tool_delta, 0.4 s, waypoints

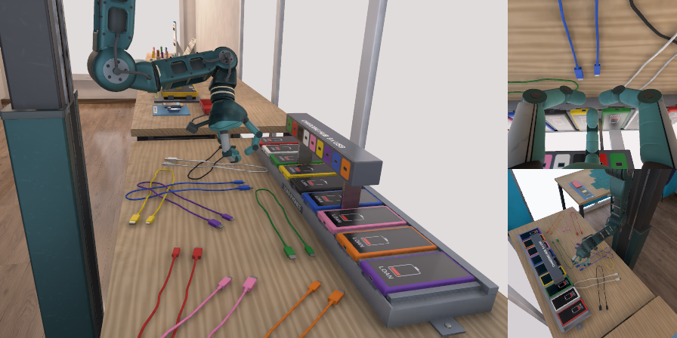R -18 334 943, 34 94 7, 30 -18 94, 23, tips 0 -20 136, 17 10 136, -17 10 136. Base. Camera 412, 2 36 93, 100 -4 0

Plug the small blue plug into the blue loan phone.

R524498553500499499499t500500500i500500500m500500500 B500500500
